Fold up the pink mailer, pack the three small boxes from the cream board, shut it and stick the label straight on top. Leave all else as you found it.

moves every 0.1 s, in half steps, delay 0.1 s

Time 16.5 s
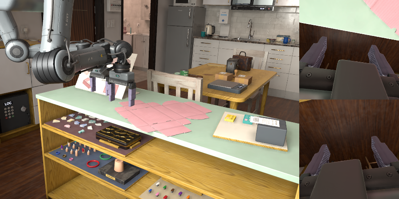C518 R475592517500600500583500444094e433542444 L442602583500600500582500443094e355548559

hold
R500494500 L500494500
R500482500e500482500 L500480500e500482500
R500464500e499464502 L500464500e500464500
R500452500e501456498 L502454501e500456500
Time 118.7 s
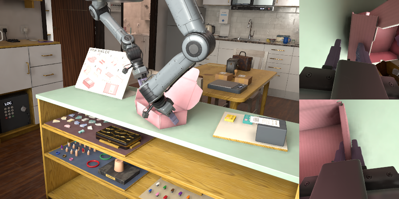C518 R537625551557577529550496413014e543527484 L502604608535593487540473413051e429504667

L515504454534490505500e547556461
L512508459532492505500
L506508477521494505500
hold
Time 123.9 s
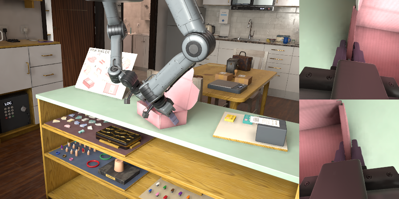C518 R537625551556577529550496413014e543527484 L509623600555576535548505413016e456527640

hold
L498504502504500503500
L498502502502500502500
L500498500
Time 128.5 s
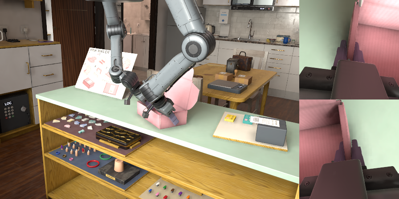C518 R537626550556578528549495413014e543527483 L508626600553578533548504413014e455527640

hold
R502512498
R500514500
R500516500
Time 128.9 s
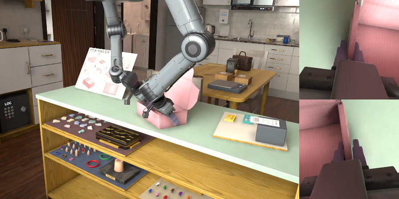C518 R537626550557578526549494413019e542527484 L508626600553578533548504413014e455527640

R500516500
R502518500
hold
R502516500
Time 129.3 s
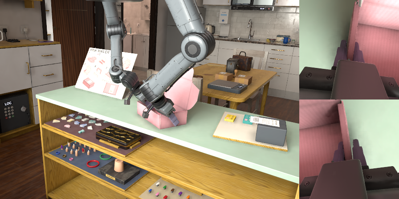C518 R537626550556579526549494413019e542527483 L508626600553578533548504412014e455527640

hold
hold
R502516500503500492481
hold
hold
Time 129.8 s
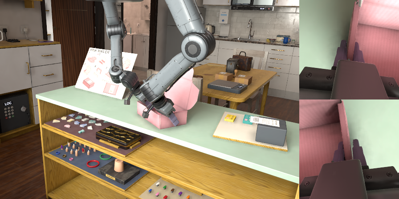C518 R537626550555579526549494413019e543527483 L508626600553578533548504412014e455527640

R502516500502502490500
hold
hold
hold
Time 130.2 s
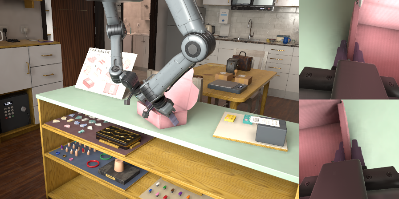C518 R537626550555579527549496413014e542527482 L508626600553578533548504412014e455527640

hold
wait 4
R502508500502500490520
R502500500505500493500
R502492502507500493500 L500508502
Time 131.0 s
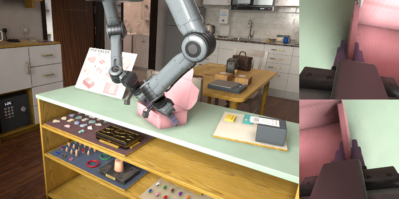C518 R536626550554579528549498413014e543527482 L508625600554577533548504412014e455527640

R500482500507500497500
R489458494498500510500e527480482 L500508502
R478436486488500522508e538466451
R474426486483500530500e526464427
